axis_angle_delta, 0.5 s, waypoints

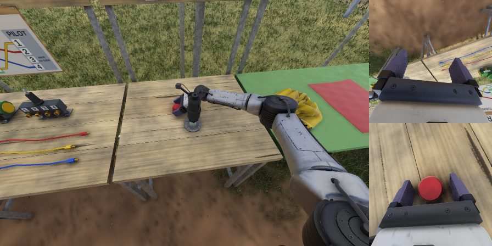R 666 -351 27, 52 60 -61, 76 -65 0, 78. L 380 441 385, 5 -2 -100, 90 43 4, 94. Base. Head -39 53. Camera 218 -47 590, 47 -38 -79, -63 -78 0

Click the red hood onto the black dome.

right position: 0.1 0.1 -0.2; rotation: -0.34 0.05 -0.94 0.1; gripper: 4.3
left position: 0.0 0.0 0.0
